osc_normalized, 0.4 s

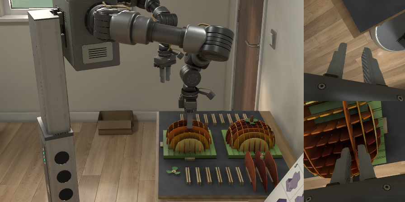R 375 -296 137, 1 0 -100, -41 -91 0, 13. L 454 115 185, 0 0 -100, -92 -40 0, 26. Base. Camera -353 -1663 888, 35 85 -39, 92 -39 -2

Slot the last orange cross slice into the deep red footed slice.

[-0.033, -0.075, -0.018, 0.000, 0.000, 0.000, 0.76, 0.000, 0.000, 0.000, 0.000, 0.000, 0.000, 0.53, 0.000, 0.000, 0.000]
